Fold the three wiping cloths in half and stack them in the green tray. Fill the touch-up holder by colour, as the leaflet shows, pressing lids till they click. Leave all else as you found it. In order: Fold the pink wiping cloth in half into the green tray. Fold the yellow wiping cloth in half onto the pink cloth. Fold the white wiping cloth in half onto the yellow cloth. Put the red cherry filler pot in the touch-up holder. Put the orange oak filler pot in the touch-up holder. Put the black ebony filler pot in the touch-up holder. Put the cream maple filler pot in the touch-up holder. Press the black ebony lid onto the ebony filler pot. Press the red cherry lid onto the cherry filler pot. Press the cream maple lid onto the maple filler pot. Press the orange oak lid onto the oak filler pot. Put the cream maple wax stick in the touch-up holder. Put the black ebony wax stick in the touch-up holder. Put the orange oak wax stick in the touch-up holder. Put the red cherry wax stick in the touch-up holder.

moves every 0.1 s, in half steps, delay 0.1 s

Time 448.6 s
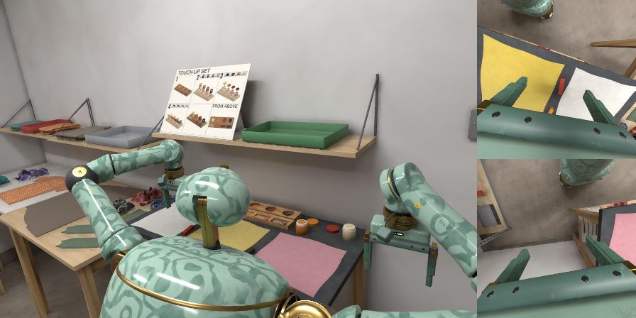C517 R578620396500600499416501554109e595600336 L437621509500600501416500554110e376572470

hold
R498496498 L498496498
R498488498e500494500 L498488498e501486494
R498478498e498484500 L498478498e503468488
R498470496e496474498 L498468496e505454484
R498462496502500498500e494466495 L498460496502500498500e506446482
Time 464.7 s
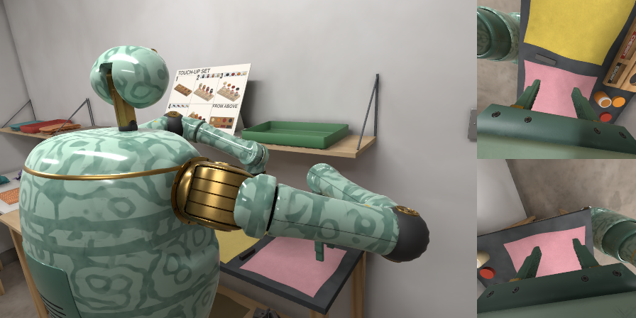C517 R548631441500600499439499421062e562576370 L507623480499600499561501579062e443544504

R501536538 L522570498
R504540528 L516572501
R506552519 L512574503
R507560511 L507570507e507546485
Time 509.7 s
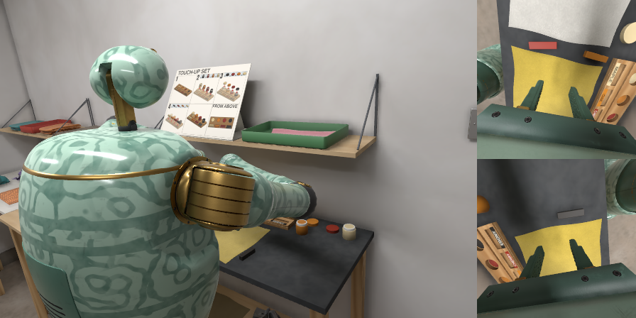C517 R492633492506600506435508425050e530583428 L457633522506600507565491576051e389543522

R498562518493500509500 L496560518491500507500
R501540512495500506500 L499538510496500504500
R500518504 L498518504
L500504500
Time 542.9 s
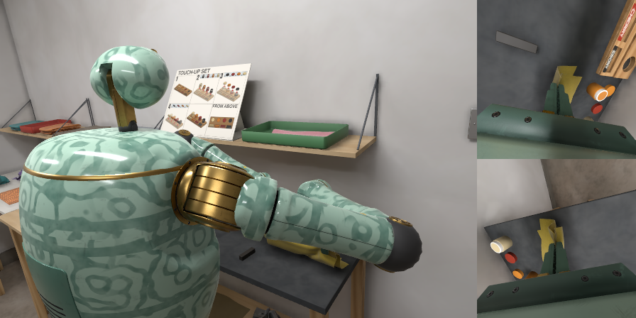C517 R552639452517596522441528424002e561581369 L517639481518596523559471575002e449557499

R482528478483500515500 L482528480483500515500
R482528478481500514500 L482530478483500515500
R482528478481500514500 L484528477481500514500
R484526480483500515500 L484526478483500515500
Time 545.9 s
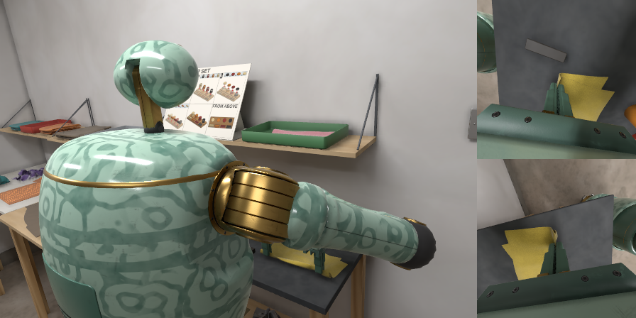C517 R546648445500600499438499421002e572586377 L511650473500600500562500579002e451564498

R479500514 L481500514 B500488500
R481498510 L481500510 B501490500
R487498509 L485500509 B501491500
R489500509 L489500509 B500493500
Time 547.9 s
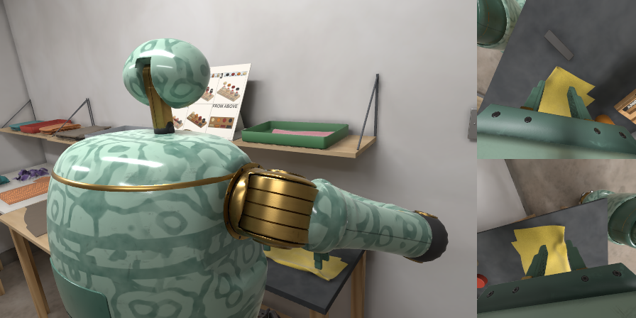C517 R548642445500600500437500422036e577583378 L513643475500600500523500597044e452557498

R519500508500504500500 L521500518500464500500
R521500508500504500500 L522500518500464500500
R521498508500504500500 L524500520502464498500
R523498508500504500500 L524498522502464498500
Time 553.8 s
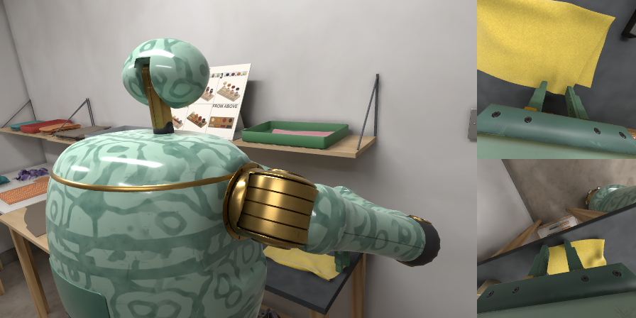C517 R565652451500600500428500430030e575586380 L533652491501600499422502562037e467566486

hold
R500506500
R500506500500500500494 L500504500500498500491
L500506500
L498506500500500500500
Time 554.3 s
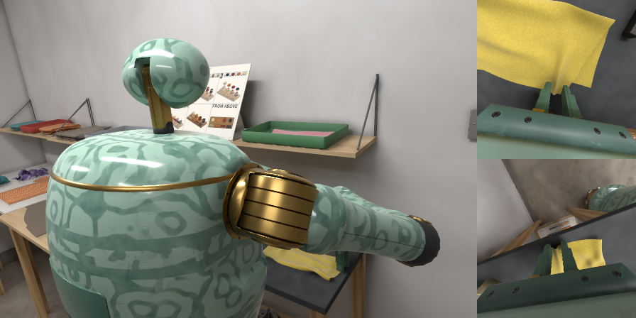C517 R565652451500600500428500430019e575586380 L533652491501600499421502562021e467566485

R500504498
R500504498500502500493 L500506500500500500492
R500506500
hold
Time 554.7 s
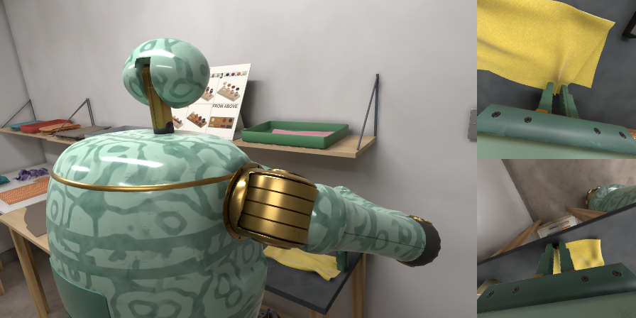C517 R565652451500600500428500431012e575586380 L533652491502600499421502562015e467566486

hold
R500504500500500500494 L498506500500500500493
R500506500500500500494 L498506500500500500493
R502506498500500500495
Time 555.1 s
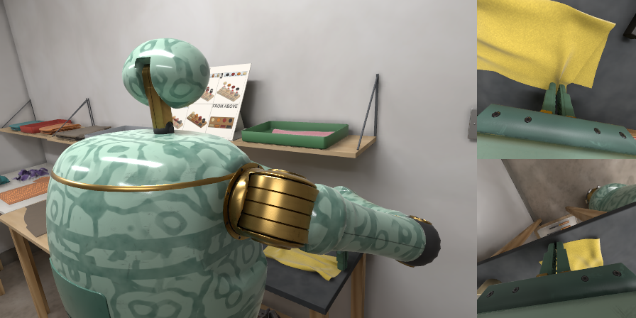C517 R564652451500600500428500431003e575587380 L533652490502600499421502562006e467566486

hold
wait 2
R502504498498500498500
hold
R500506498
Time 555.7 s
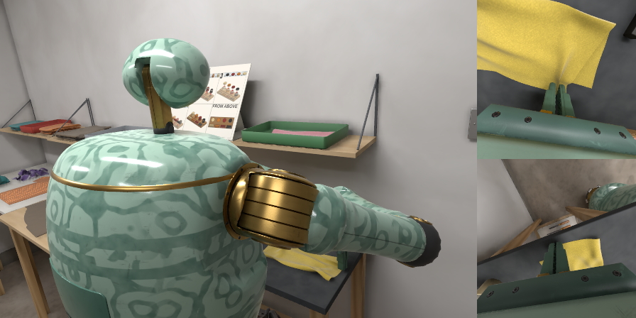C517 R565652451500600500428500431002e575587380 L533652490502600499421502562006e467566486

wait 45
R502502498 L496504502
R502500498 L498502502
R502498498 L498500504
R500494498 L496496502
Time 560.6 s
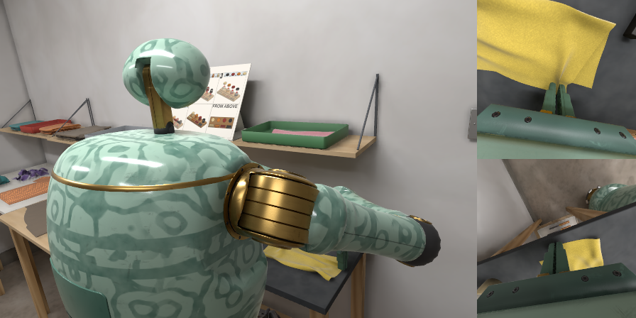C517 R565652451500600500428500431002e575586380 L533652490502600499421502562006e467566486

R500492496 L496492502
R500488496 L496490502500500502495
R499486494 L494486499
R499482492 L492482499
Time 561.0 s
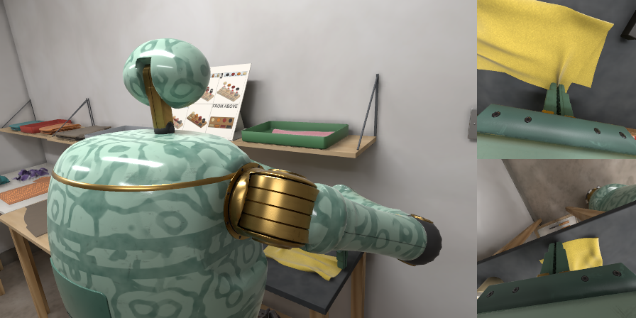C517 R564650451500600500428500431002e576586380 L533651490501600498421502562003e467565486

R497480490 L490480497502500500500
R497482490 L490482495
R499488492 L492488497
R501496494
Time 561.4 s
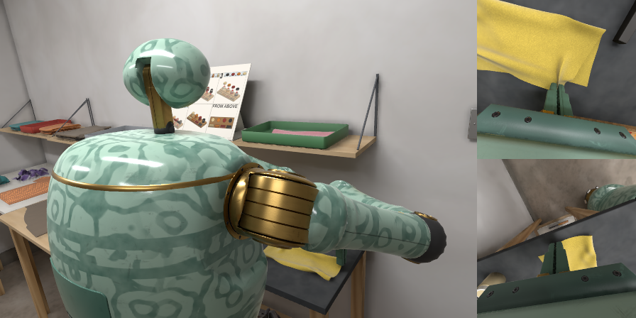C517 R563646450500600500428500431002e577584378 L532647489502600499422502562003e465561488

hold
hold
hold
R498496496500500498500 L494492499506500499500
R492492495502500496500 L490486495510500497500
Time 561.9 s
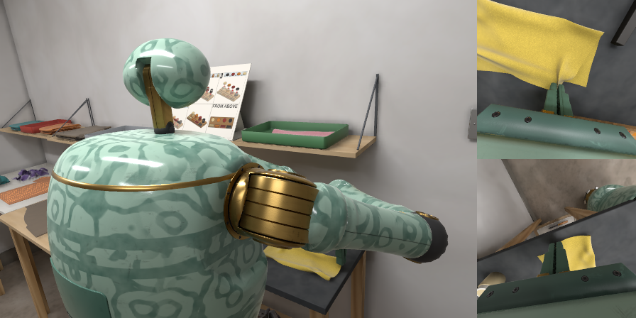C517 R563646449500600500428500431002e577584378 L532646488502600499421502562003e465561488

R489488493505500494500 L485476489515498493500
R487488491507500495500 L482470480517500491500
R485486489507498495500 L478468476513500493500
R487486487504496496500 L478470474508500495500
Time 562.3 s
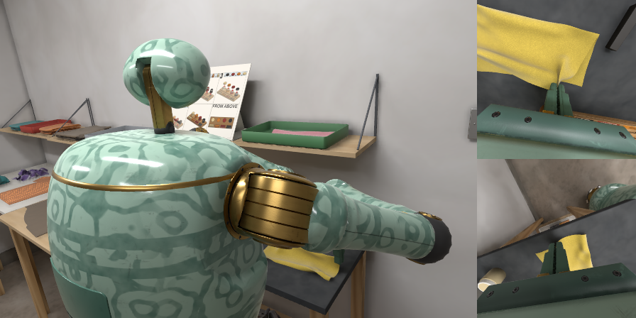C517 R561644448503600503428504431002e578583376 L529642486506599508421500562003e462554491

R487484485502496496500 L478470474506500497500
R487486483502496498500 L478472472504500496500
R486488481502496498500 L475474470e492460501
R484490478500496500500 L473478467e494464499
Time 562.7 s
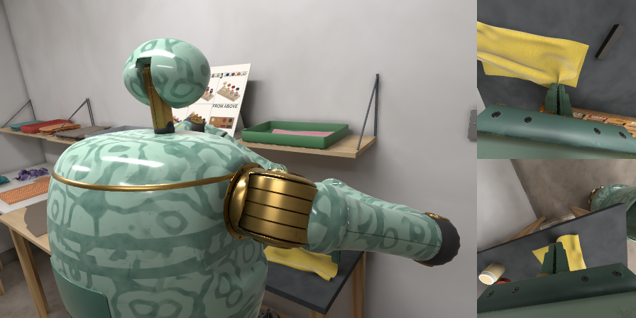C517 R558641445505600506430508429002e580582373 L525636480510599514421500562003e460545493

R482490478496494502500 L473480465496500504500e496478500
R480492476493492505500 L471484463491500509500
R478494476492492505500 L469488461489500511500
R478494474491492507500 L469490461487500509500
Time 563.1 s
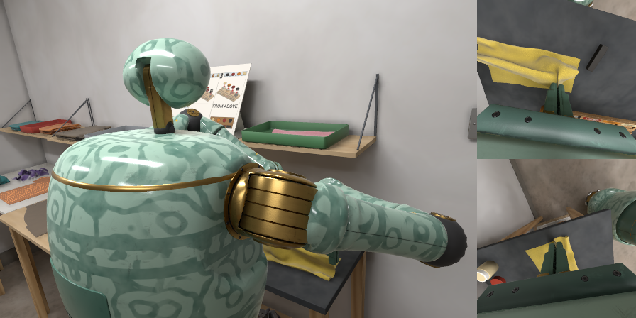C517 R555639440504600505433506426002e581581371 L519632473508599511421499562003e458540493

R480496474489492507500 L469494461485500511500
R480500474487492509500 L467498459485500513500
R478504476487492511500 L467506459483500515500
R480506476487492513500 L467510459480500516500
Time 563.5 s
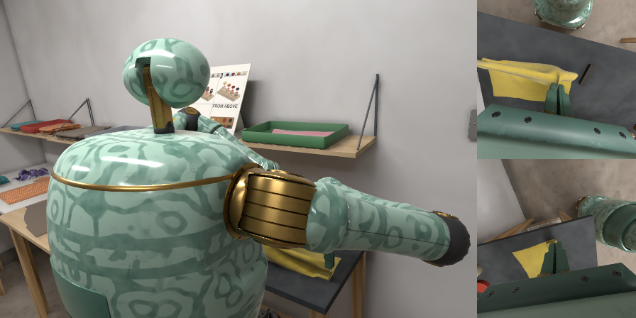C517 R550639435498600497438497422002e581580370 L512630465500600501421499562003e457539493

R482508476485494515500 L467514461480500516500
R482508478485494515500 L469518461481500514500
R482510478485492513500 L469520463481500514500
R484512478485492513500 L469522463481500514500
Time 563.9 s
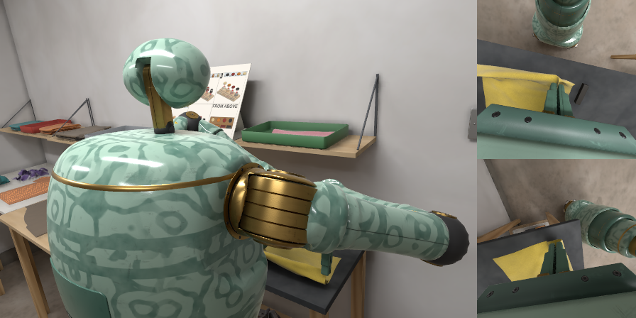C517 R547640431490599488442484420002e581580371 L507633457491599489421499562003e457543494

R486514481485494515500 L473524465483500515500
R485514483485496515500 L475528470485500513500
R485514483485494513500 L474532472485500513500
R488516481487494513500 L474532472485500513500
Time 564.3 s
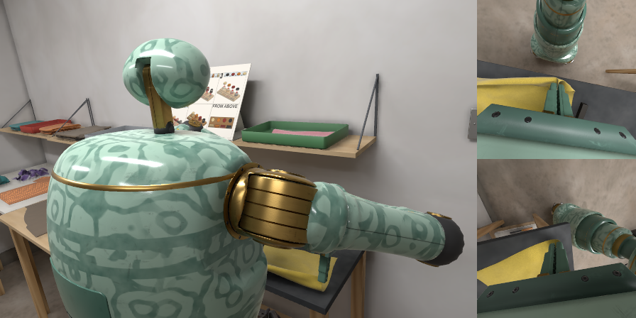C517 R543643426480595475449468420002e580582372 L500639449480595475421500562003e458550494

R486518481487496513500 L476530472487500513500
R486516481487496511500 L478528472487500511500
R489512485489496507500 L480524478489500507500
R495508490493498505500 L485516487493500505500
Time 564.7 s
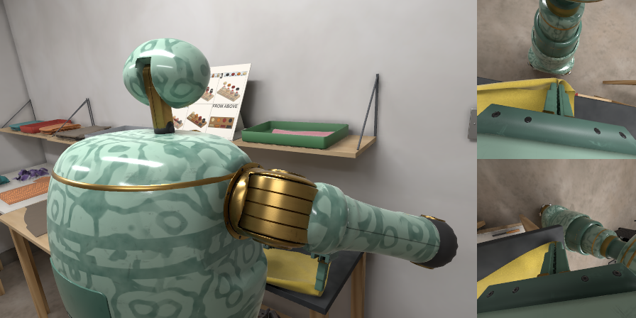C517 R540647422472589465455456422002e579584374 L496645443472589465421499561003e458558494

R499506494 L491508493
hold
L498500500
hold
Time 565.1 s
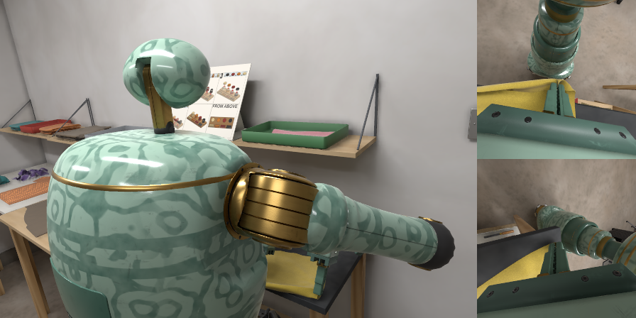C517 R539648421470588462457452423002e578585374 L494648441470588462421499561003e458561493

R502498498500498500532 L498500500500502500532
R500496498
R496494498 L500498498
R493494491 L499498494
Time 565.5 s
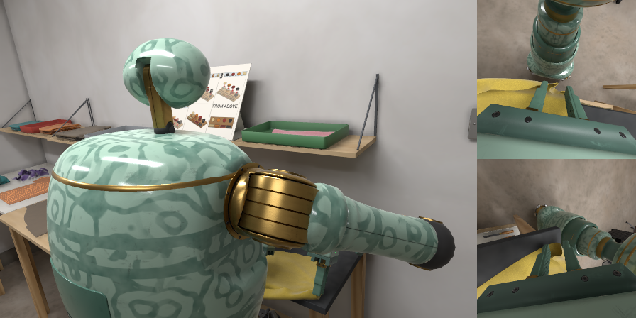C517 R539648421470587462458452423034e578585374 L494648441470587462421500562035e458561493

R487496485 L493498489
R480498476500502498500 L487494485
R475496470502500498500 L483488482502502498500
R480480478504500496500 L487478487505506494500
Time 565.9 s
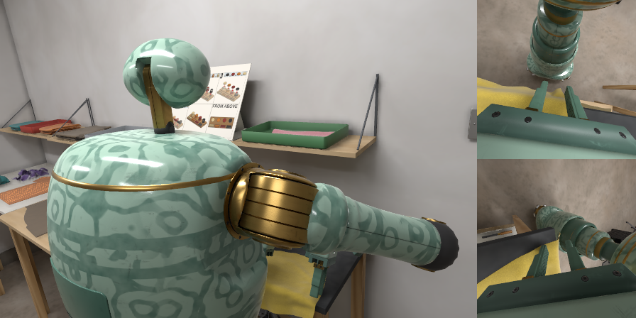C517 R537647418470588462457452423034e579584372 L493647439470588462421499562035e458560493

R487464489507500495500 L494466495505510490500
R492456497509500491500 L498460502505512488500
R496460502511500491503 L498464504505514486503
R497472506511500493500 L499474506505520486500
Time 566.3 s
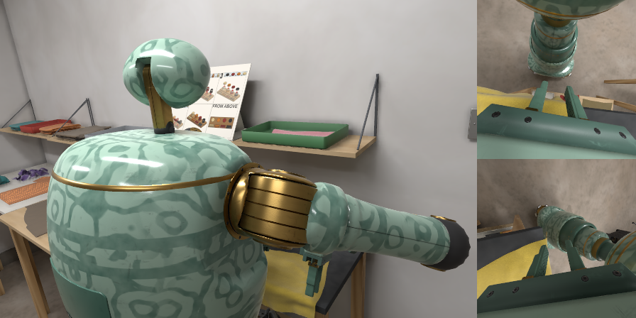C517 R533641415474591467455458421034e581581369 L491641438473591467425502567035e457554495

R499482510509502493504 L501484510503530486500
R501490514509502493500 L503492514503534486500
R503492516509502493500 L504494520503534486503
R502494518509502491500 L506494523503534484500
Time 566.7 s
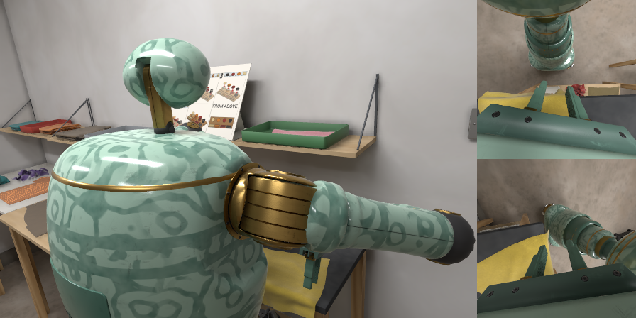C517 R533637417479594474452467419038e582578369 L491637440477594475440507580038e456551496

R502494520511502491504 L510494525503534484500
R504496522511502493500 L510496527503534486500
R506496523509502493500 L512496527503534486504
R506498523509502491500e495506508 L512498525503534484500
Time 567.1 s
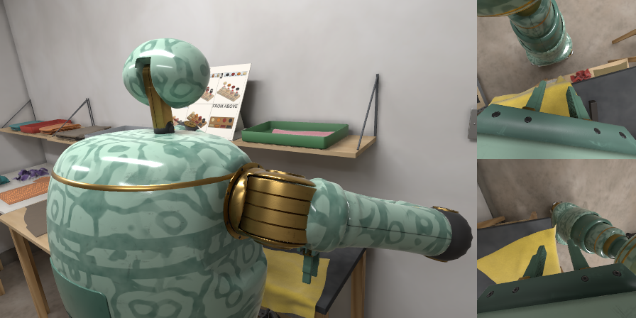C517 R534636421485597481450476417042e582578371 L493636445483597482463510592041e454550497

R504498522509502491503 L510498525503534484500
R504500520509502493500 L508500523503534488500
R506500521509502493500 L510500523505536490500
R506502521507502495500 L510502523505536492500
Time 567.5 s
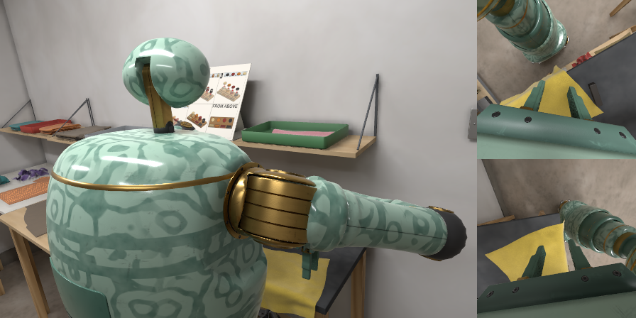C517 R535636426490599487447484417045e581579372 L495636451489599488488511599045e450551499

R506502521507500495500 L508502521505536492500
R504504520507500495500 L508504521503536492500
R504506518507502495500 L508506521503536492500
R506506519507502495500 L508506521505536494500
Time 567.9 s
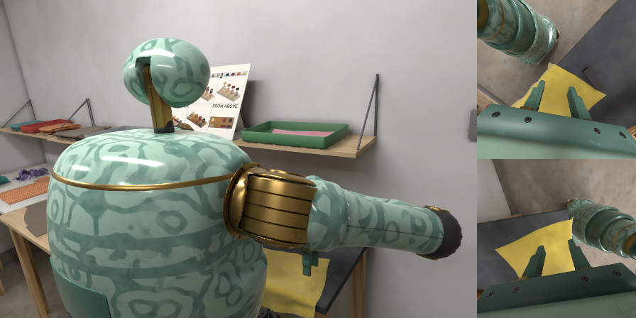C517 R537636430494600492446490416045e580579374 L497636456493599493516508598045e449552499

R506506521507500495500 L508508521505536494500
R506508521507500495500 L510508521505536492500
R506510521507500495500 L510510521505536492500
R507508517506502497500 L507508515503528494500
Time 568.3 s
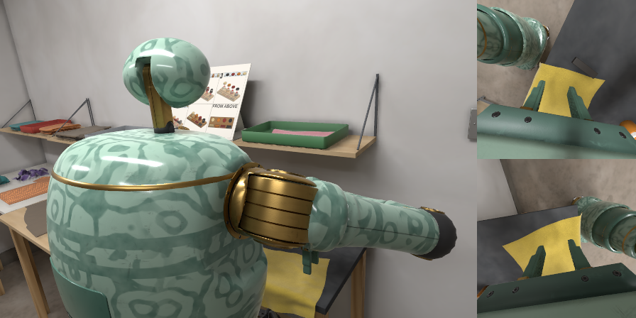C517 R538638435498600497445496416045e579581376 L499638460496600498542504591045e447555500

R503506510 L505504510502518496500
R502502504502500498500 L502502504
hold
L498500500500500500500
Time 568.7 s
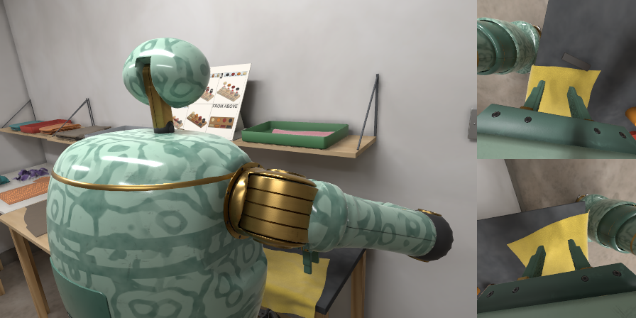C517 R539640437500600499445499417045e579582377 L501640463499600500555500583045e446557500

hold
hold
R500504498500498500500 L499502494500498500500
R500508496500496500500 L495508488500496500500
R501514494500492500500 L492516479500492500500
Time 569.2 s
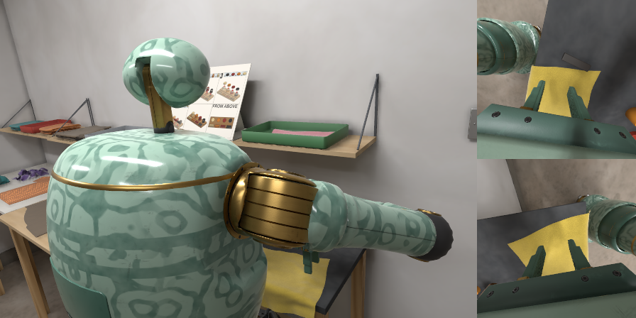C517 R539640437500600500445500416045e578582377 L501640463499600500555500584045e446557500

R501520494500490500497 L490520477500490500500
R501526494500488500500 L490524479500488500500
R500530496500488500500 L492528481500488500497
R500532496500490500500 L495532488500490500500
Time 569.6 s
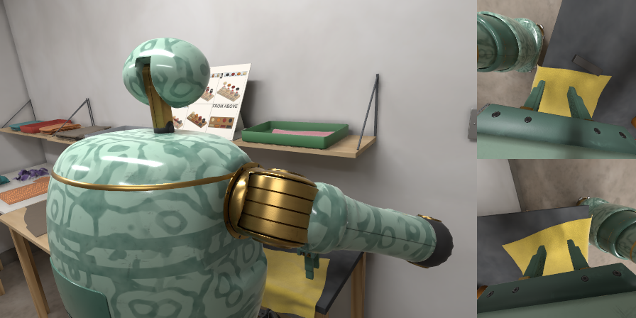C517 R539644436500600500451500413042e578585375 L499644458499600500549501587045e448559499

R500532498500492500500 L497532494500492498500
R500524498 L496524498500494500500
R500516500 L498516500
hold
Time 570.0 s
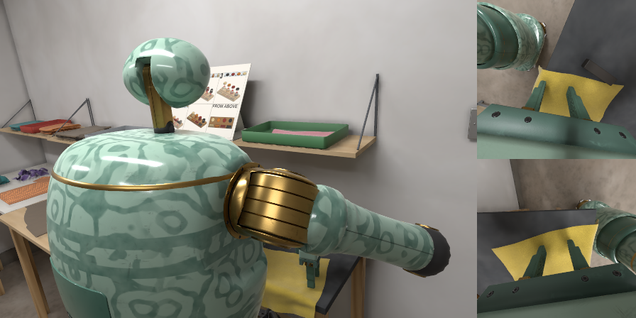C517 R539650436500600499456499410042e576588374 L498650457499600500543501590042e448564498

L500502500
hold
R498500498
hold
R500502500500498500500 L500502498
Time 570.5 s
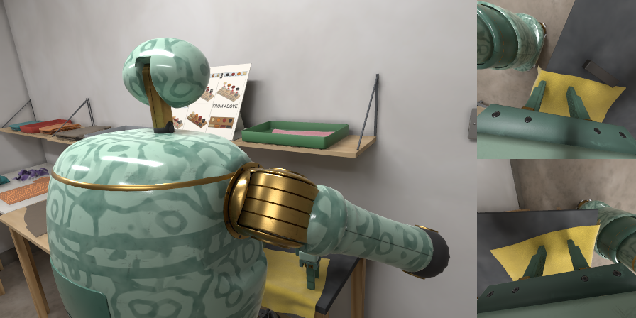C517 R539651436500600500456500410042e576589374 L498652457499600500543501590042e449565498

R500504500 L500504498
R500504500 L498504500
R500506500 L500506500
hold
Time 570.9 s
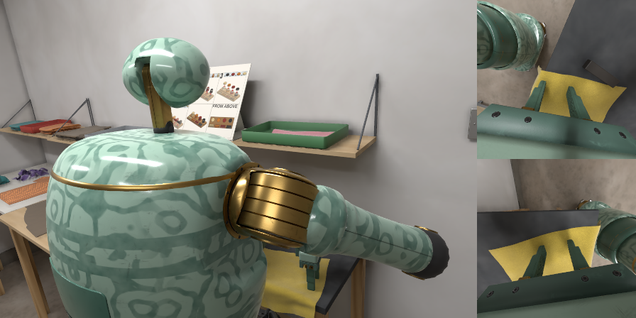C517 R539652436500600500457500410042e576589374 L498652457499600500543500590042e449565498

hold
R500504500 L500504500
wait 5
R500504500500500500500 L500504500500500498500
hold
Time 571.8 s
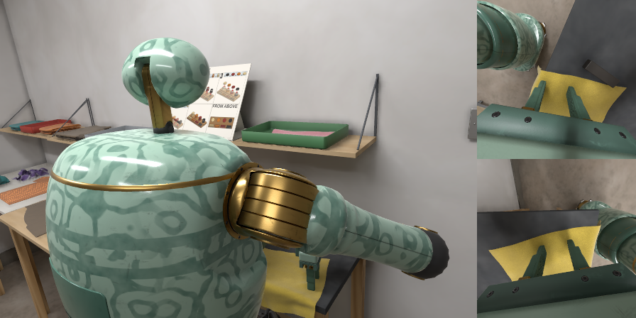C517 R539652436500600500457500410042e576589374 L498652457499600500543500590042e449565498

hold
R500504500500500500493 L500506500500500500494
hold
L500504502
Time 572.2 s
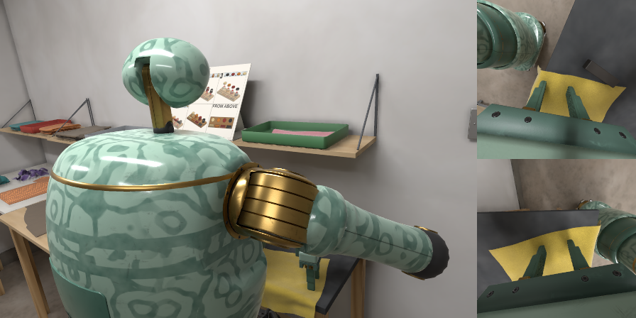C517 R539652436500600500457500410038e576589374 L498652457500600500543500590037e448565498

hold
R500504500500500500493 L500504502502500500493
hold
hold
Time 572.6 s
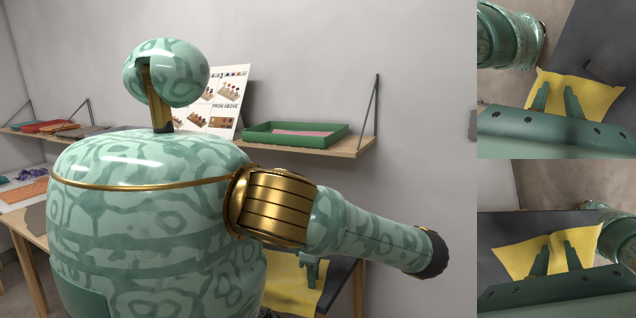C517 R539652436500600500457500410029e576589374 L498652457500600500543500590030e449565498

hold
R500506498500500500494 L500506502500500500494
hold
R500504500 L500504502
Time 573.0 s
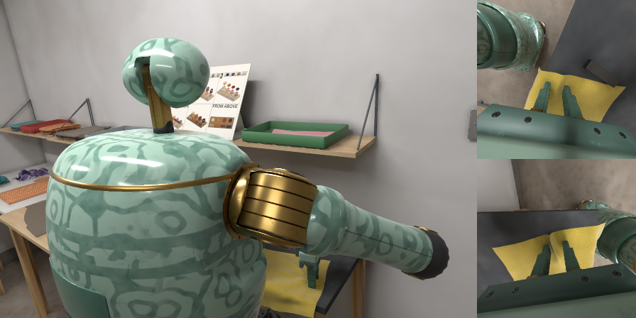C517 R539652436501600500457500410024e576589374 L498652456500600500543500590025e449565498

hold
R500504500500500500493 L500504502502500500493
hold
hold
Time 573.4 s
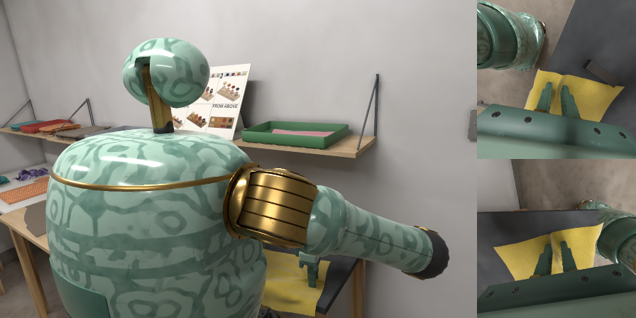C517 R539652436501600500457500410017e576589374 L498652456500600500544500590018e449565498

hold
R500506500500500500494 L500506502500498500494
hold
R500504500 L500504502
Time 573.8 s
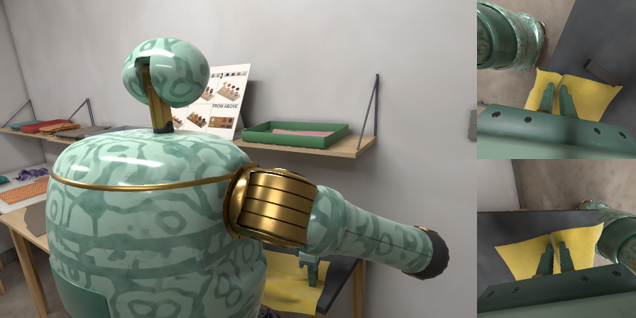C517 R539652436501600500457500410012e576589374 L498652456500600500543500590013e449565498

hold
R500504500500500500494 L500504502500500500494
R500504500500500500494 L500504502500500500494
L500504502502500500495
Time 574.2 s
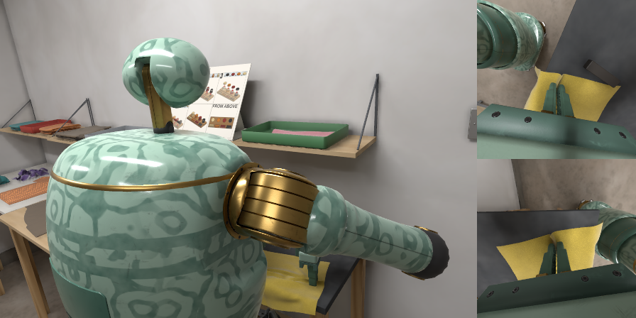C517 R539652436501600500457500410004e576589374 L498652456500600500543500590005e449565498

R498506498
L500506502
hold
R500504498 L500504502
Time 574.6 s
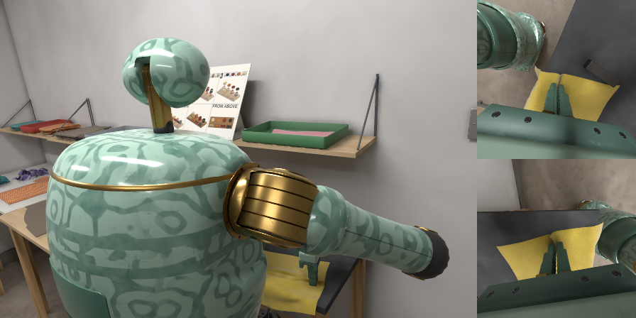C517 R539652436501600500457501410004e576589374 L498652456500600501543500590002e449565498

hold
hold
R498506498
hold
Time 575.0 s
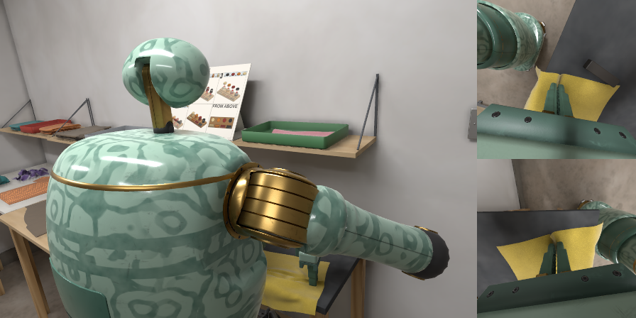C517 R539652436501600500457501410004e576589374 L498652456500600501543500590002e449565498

hold
R498504498 L500506502
hold
L500504502
hold
R498506498
hold
hold
R498504498
hold
L500506502
hold
R500506498 L500504502
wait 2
R498504498
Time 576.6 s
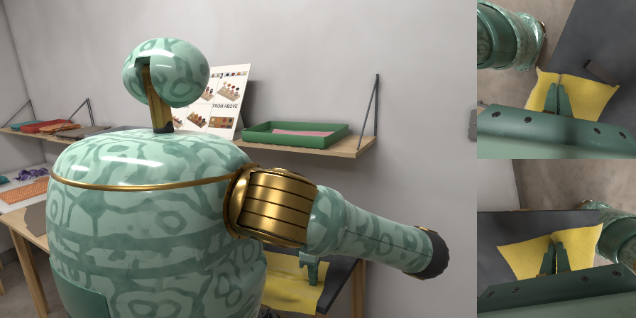C517 R539652436501600500457501410004e576589374 L498652456500600501543500590002e449565498

hold
hold
R498506498 L500506502
hold
L500504502
hold
R498504498
hold
hold
hold
R500506498
L500506502
hold
R498504498 L500504502
hold
hold
R498506498
hold
hold
L500506502
R498504498
L500504502
hold
R500506498
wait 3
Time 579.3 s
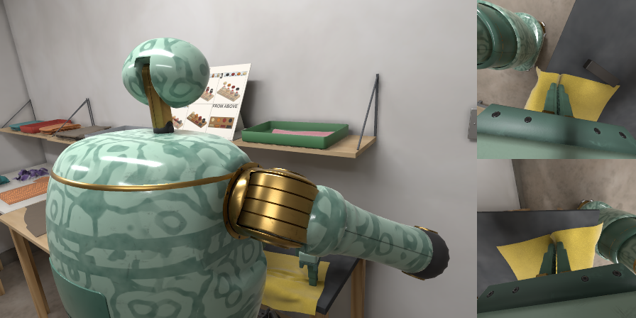C517 R539652436501600500457501410004e576589374 L498652456500600501543500590002e449565498

R498502498 L500502502
R498500498 L500500502
R498496498 L500496502
R500494498500500502495 L500494502
R500492500 L498492500
R500490500 L498490498
